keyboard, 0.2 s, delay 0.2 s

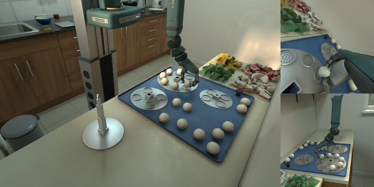R 276 450 735, 0 100 0, 84 0 -54, 32, tips 15 21 124, 21 69 125, 4 68 125. Base. Camera 494, 2 59 81, 100 -3 0

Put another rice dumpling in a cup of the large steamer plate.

> f3 x3 thumb 0 -2 0 index 0 1 1
